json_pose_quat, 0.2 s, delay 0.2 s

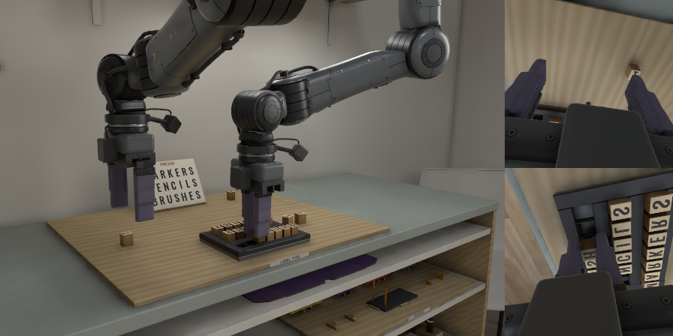R 139 28 51, 0 0 -100, 100 1 0, 19. L 220 226 104, 0 0 -100, 100 0 0, 94. Base. Camera -478 503 296, 79 -59 -17, -60 -80 0
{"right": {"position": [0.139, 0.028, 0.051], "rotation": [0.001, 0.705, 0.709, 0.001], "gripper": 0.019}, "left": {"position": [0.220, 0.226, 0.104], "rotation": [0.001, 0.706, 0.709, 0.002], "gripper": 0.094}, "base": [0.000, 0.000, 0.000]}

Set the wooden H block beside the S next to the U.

{"right": {"position": [0.139, 0.027, 0.040], "gripper": 0.034}}
